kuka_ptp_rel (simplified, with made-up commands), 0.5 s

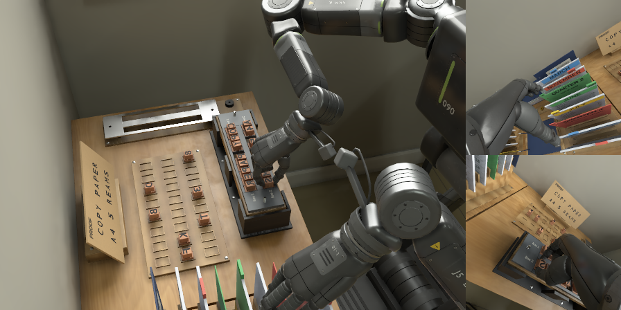R joints 76 45 -90 128 -143 89 -87, 421 -145 91, 0 0 -100, 99 -15 0, 6, tips 15 33 124, 15 62 125, 6 45 63, -10 43 56, -22 42 51. L joints 78 37 -40 97 52 -105 37, 551 230 324, -1 0 -100, -100 0 1, 96, tips 15 12 123, 21 -106 124, 4 -106 125, -13 -107 122, -28 -104 102. Torso joints 282. Base. Camera 777 508 1015, -25 -61 -75, -93 37 1

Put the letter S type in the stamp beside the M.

R: GRIP(9.4)
R: SET_thumb({thumb_x -1.8, thumb_y -17.8, thumb_z 4.8})
R: SET_index({index_x -2.3, index_y 16.1, index_z 4.8})
